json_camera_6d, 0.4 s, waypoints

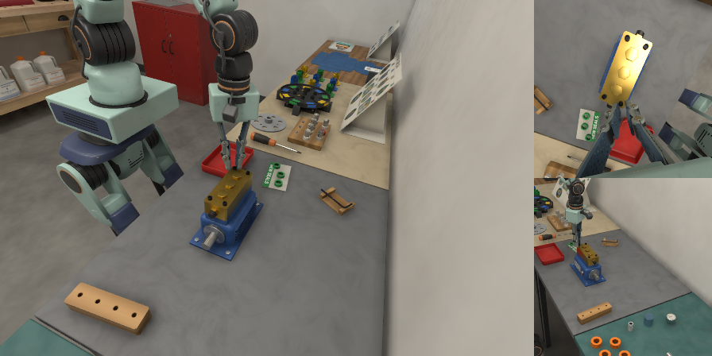R -83 -43 639, -9 76 64, -96 12 -27, 14. Base. Camera 541, 10 -76 -64
{"arm": {"position": [-0.083, -0.043, 0.639], "rotation": [0.282, 0.640, -0.715, -0.955, 0.117, -0.271], "gripper": 0.014}, "base": [0.000, 0.000, 0.000]}

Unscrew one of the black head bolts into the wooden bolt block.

{"arm": {"position": [-0.071, -0.033, 0.632], "rotation": [0.259, 0.648, -0.716, -0.960, 0.090, -0.266], "gripper": 0.013}, "base": [-0.001, 0.000, -0.001]}
